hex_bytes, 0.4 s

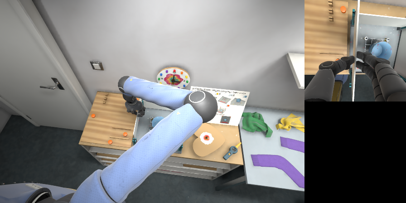R -106 1089 578, 9 99 8, 99 -8 -13, 0, tips 0 -11 175, 15 9 177, -15 9 177. Base. Camera 1312, 0 85 53, 100 0 0

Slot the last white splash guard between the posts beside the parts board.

7CA7D9A45800800800FFF800800800800800800800800800800800800
